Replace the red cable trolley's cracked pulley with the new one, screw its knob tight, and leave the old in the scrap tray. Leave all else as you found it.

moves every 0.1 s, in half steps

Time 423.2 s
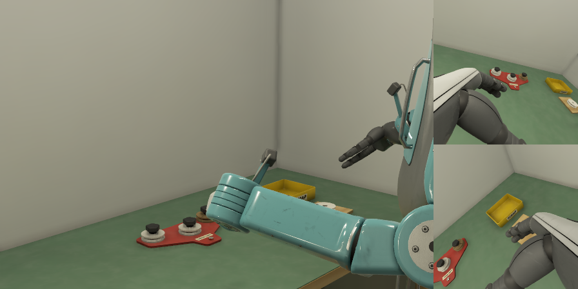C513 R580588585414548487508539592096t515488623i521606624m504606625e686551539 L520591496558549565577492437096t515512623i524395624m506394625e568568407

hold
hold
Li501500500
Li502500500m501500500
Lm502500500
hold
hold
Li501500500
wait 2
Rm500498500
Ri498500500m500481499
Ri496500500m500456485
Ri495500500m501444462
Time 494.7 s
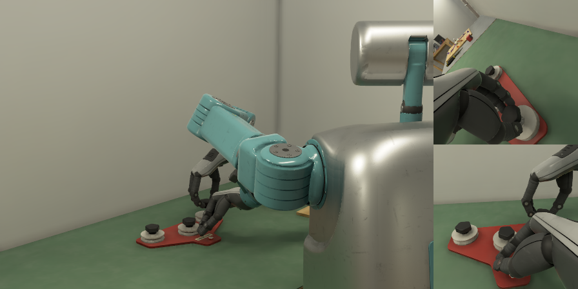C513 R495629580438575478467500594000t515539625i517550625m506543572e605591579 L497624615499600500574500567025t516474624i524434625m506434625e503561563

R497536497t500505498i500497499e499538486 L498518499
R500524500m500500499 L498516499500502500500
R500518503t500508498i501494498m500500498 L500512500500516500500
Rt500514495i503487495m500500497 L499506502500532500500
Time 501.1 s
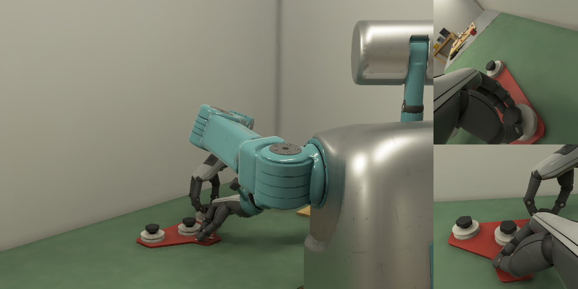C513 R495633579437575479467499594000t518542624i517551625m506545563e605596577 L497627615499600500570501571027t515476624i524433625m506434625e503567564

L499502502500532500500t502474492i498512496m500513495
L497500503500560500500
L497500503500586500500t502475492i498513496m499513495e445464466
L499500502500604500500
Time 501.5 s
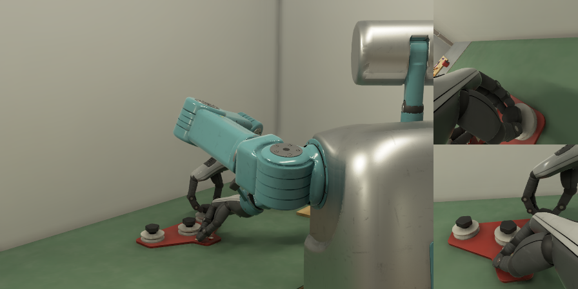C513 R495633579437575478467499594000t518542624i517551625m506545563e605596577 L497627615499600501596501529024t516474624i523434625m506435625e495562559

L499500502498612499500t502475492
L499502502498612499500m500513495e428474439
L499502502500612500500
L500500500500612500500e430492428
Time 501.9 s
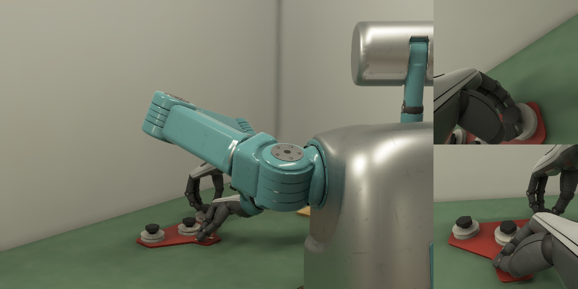C513 R495633579437575478467499594000t518542624i517551625m506545563e605596577 L497627615499600500586501448024t516474624i524434625m506435625e480557547

L500500500498612499500
L500502500498610499500e441508424
L500502500500604497500
L500502500500596497500
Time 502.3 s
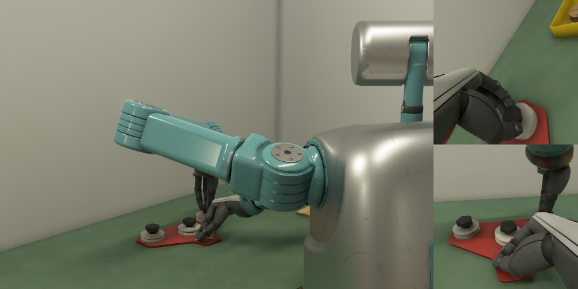C513 R495633579437575478467499594000t518542624i517551625m506545563e606596577 L497627615500600500523500403024t516474624i524434625m506435625e468558532

L497502500498586499500t500476492e480508468
L497502500498576499500
L497502500500570497500
L497502500500570497500e495540503
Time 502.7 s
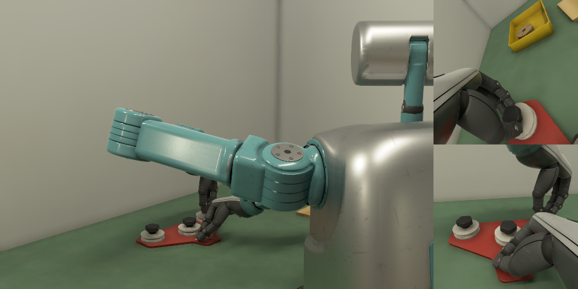C513 R495633579437574478467499594000t518542624i517551625m506545563e605596577 L497627615500600500473500404024t516474624i524434625m506435625e465561527

L497502500498574499500e498560512
L497500500498578499500e508564525
L497500500498588499500e522558545
L499502502498600499500
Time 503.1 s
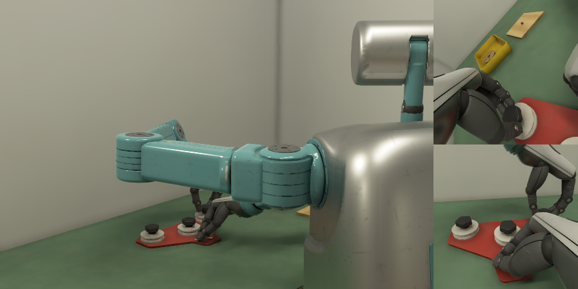C513 R494633579437575479467499594000t518542624i517551625m506545563e605596577 L496627615499600500418500442024t516474624i524434625m506435625e466573532

L502502501498594499500
L502500501498576499500t499477493
L502500501498546499500t499489498i499506499m500506498
Lt501500500i500499500m500500501
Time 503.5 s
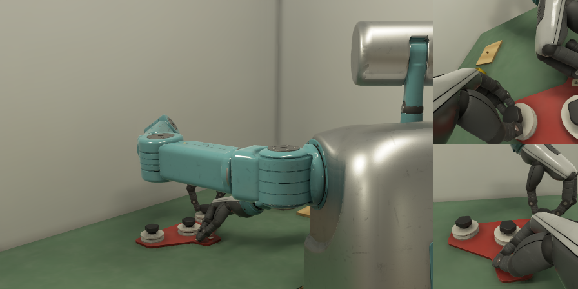C513 R494633579437575478467499594000t518542624i517551625m506545563e605596577 L497627615501600500401501484025t516475624i524434625m506435625e476577545

L500502500500486500500t500501500m500499500
L499502502499460502500t500501500i500498500m500498500
L499502502499432502500t500501500i500498500m500498500e454488440
L499502502500410500500t501502500i500497500m500497500
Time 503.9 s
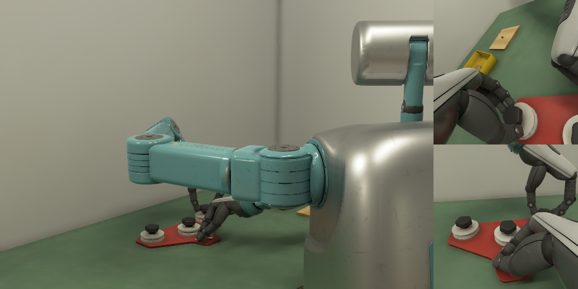C513 R494633579437574478467499594000t518542624i517551625m506545563e605596577 L497627615499600499413499451030t515478625i524432625m506433626e471576538

L500500497501404498500t501507499i500492500m500490499
L501502498501410498500m500491499
L500500500501416498500t499504500e482474466
L500500500500420497500
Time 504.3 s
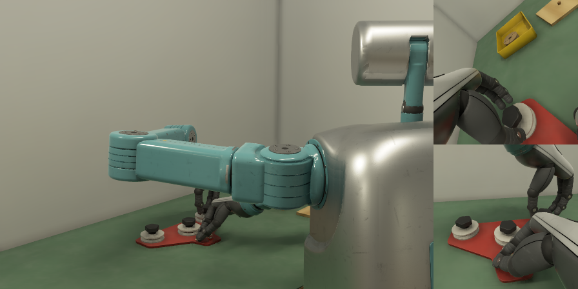C513 R494633579437574478467499594000t518542624i517551625m506545563e605596577 L497627615499600500461499408044t516484624i524424625m506424625e464571527

L500502500500420497500
L499502502501420498500t500499500
L500500503500412500500
L499500504500402500500
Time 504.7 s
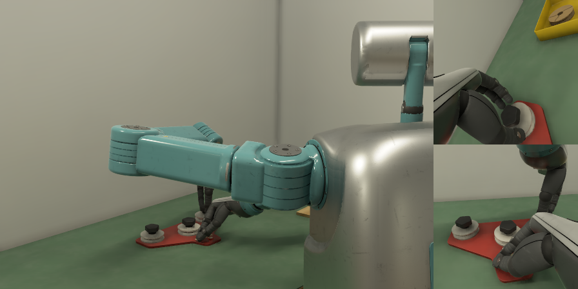C513 R494633579437575479467499594000t518542624i517551625m506545563e605596577 L497627615500600499522499403044t515483624i524424625m506423625e464569528

L499500504502396501500
L499502502500390500500e545494570
L499502502500388500500
L499502502499388502500
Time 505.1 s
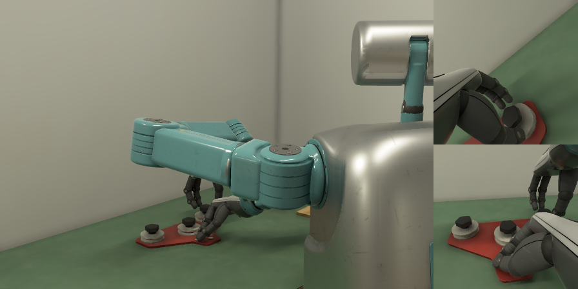C513 R494633579437575479467499594000t518542624i517551625m506545563e605596577 L497627615500600501586500448044t515483624i524424625m506423625e473568541

L500504500497388500500e573508578
L500504500497388500500t500499500i500501500m501501500e578498572
L500504500497388500500t500495500i500505500m501504500e585480564
L500502500497388500500e591472559
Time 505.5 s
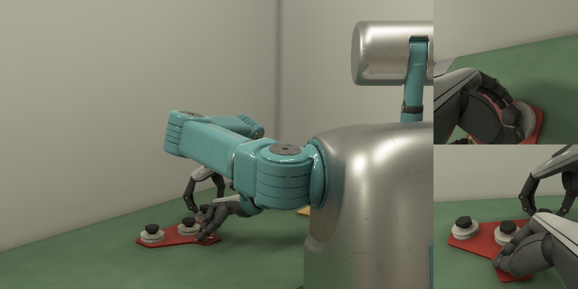C513 R494633579437575478467499594000t518542624i517551625m506545563e605596577 L497627615500600500596500528039t515481624i524427625m507426625e489567556

L502498501499404502500i500505500m500504500e582482546
L502498501500430500500t500496500i500505500m500505500e559496532
L499500502500460500500t500496500i500505500
Li500499500m500504500
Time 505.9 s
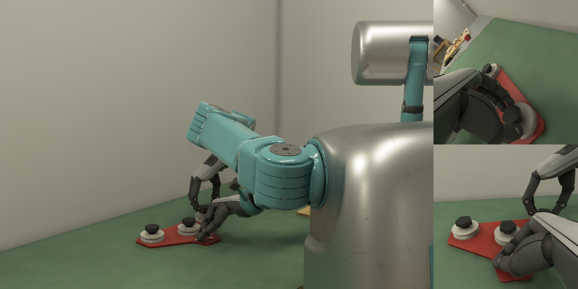C513 R494633579437575479467499594000t518542624i517551625m506545563e605596577 L497627615500600500575500566031t515477624i524431626m507430625e501565563

Lt500496500i500499500m500505500
L502502501t500496500m499500500
Lt500499500i500502500m500501500
Lt500491498i499506499m500505498
Lt501484496i499510498m500509497
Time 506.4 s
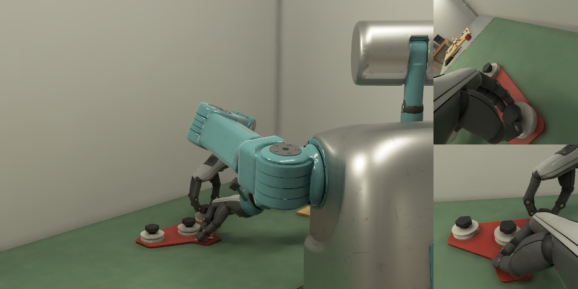C513 R494633579437575479467499594000t518542624i517551625m506545563e605596577 L497627615499600500574500567027t516473624i524431626m507432625e502566563

L497504503t501483495m499509497
Lt501483495i499510498m499510497
Lt501482495
L499502502t501481494i498511497m500511496
hold
L499502502500508500500t502479493i498512497m500511496
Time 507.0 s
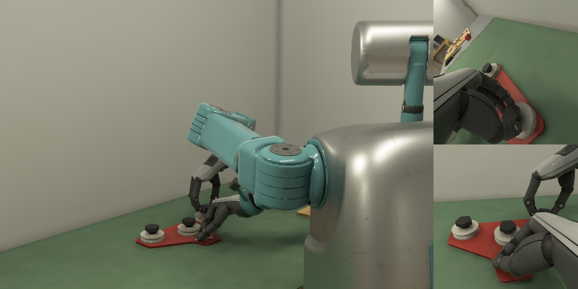C513 R494633579437575479467499594000t518542624i517551625m506545563e605596577 L497627615499600500575500567025t515472624i524432625m506433625e502566563

L499502502500532500500t501483495i499510498m500509497
L499502502500560500500
L497502503500588500500i499510497e445462463
L497502503501606498500t501480493i498511496m500511496
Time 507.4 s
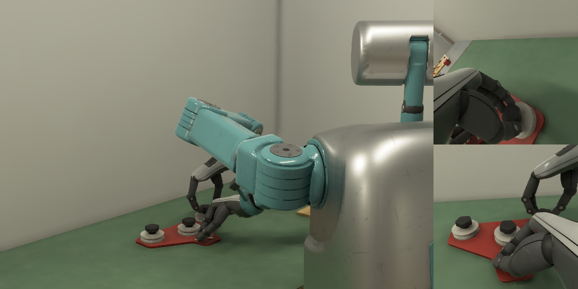C513 R494633579437575479467499594000t518542624i517551625m506545563e605596577 L497627615499600500595501531025t515473624i524433626m506433625e494561559

L499502502500612497500t502477492i498512496m500512495
L499502502500612500500t503475491i498512496m500513495e430474437
L499502504500612500500
L500502503500612500500i498512497
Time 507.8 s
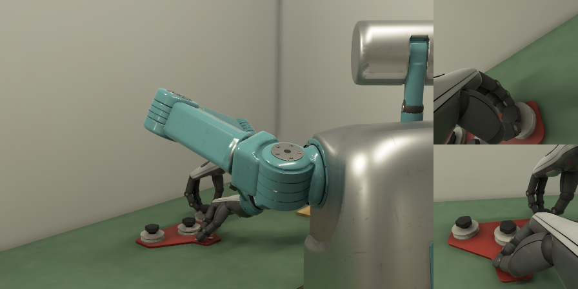C513 R495633579437575479467499594000t518542624i517551625m506545563e605596577 L497627615499600500587501451024t514473624i524433625m506433625e479556546

L499502502500612497500t504475492e434508423
L499502502500608497500
L500502503500600500500e460512442
L500502503500592500500
